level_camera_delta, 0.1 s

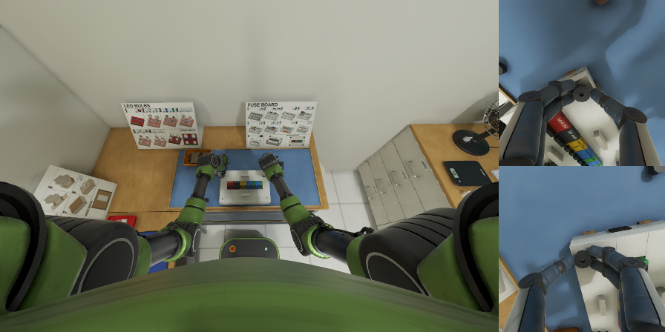R 95 934 442, 1 100 -1, -8 -1 -100, 20, tips 0 -19 146, 12 18 146, -12 18 146. L -149 936 437, 0 100 -1, 54 1 84, 21, tips 0 20 145, 12 -18 146, -12 -17 147. Base. Head 0 63. Camera 1027, 0 89 45, 100 0 0

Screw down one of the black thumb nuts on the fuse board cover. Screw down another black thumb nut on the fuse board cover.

R499499502501496501480t500521490i500485494m500485494 L500500501501496500479t500473487i500519492m500520491 B500500500 E500500
